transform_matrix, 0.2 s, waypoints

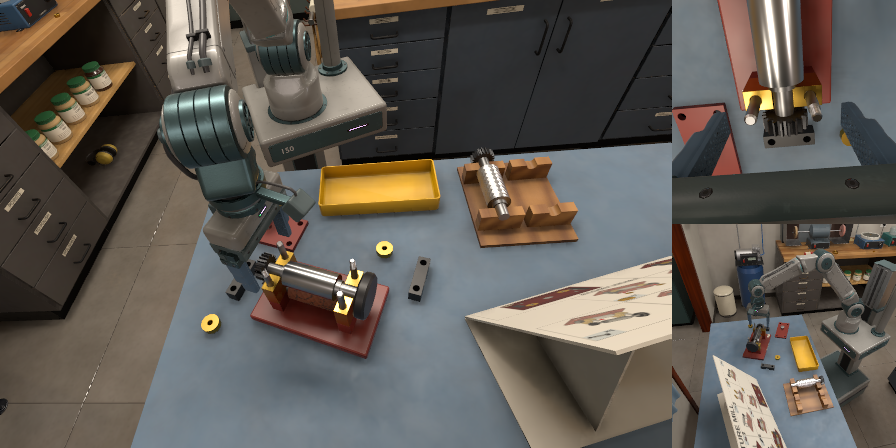R 619 -168 124, 0 -1 -100, 76 -65 1, 90. Camera 947 -120 548, -62 11 -77, 32 94 -12
matrix: 0.653 0.758 0.003 0.619 0.758 -0.653 -0.012 -0.168 -0.007 0.010 -1.000 0.124; gripper: 0.090

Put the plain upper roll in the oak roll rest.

matrix: 0.652 0.758 0.003 0.649 0.758 -0.652 -0.011 -0.132 -0.006 0.010 -1.000 0.148
